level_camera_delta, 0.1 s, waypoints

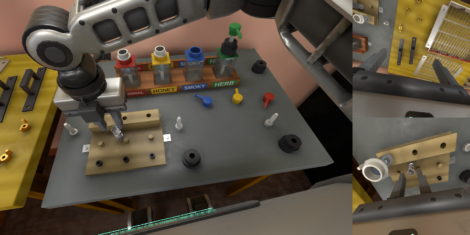R -154 326 200, 0 100 0, 99 0 14, 28. L -439 103 220, 0 100 0, -98 0 -20, 110. Base. Head -11 56. Camera 1209, 0 83 56, 100 0 0

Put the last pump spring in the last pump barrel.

R500514502 L500500500 B499500500
